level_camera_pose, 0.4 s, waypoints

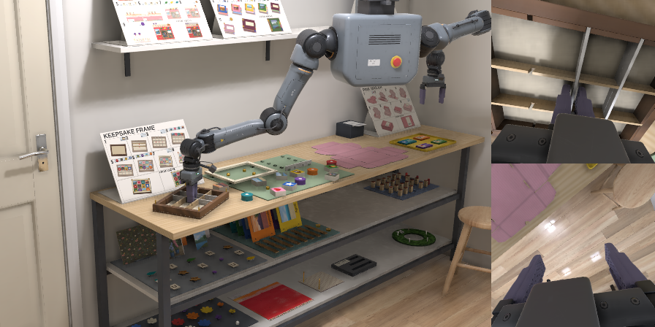R 911 605 3158, 0 100 0, 96 0 28, 94. L -204 880 2480, 0 100 0, 39 0 92, 11. Base. Camera 908, 0 28 96, 100 -1 0
R728651999500600500596500528094 L449720870500600500539500592011 B500500500

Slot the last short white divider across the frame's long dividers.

L449718870500600500539500592015
